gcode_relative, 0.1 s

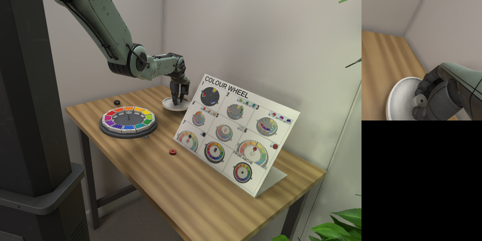R 777 -100 58, 0 0 -100, 100 -8 0, 21, tips 20 35 148, 32 74 149, 7 75 149, -14 50 70. Base. Camera -436 -395 615, 86 19 -47, 24 -97 5

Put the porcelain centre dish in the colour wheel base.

G91 G1 X-0.5 Y0.3 Z1.0 A0.0 B0.0 C0.0 S6.2
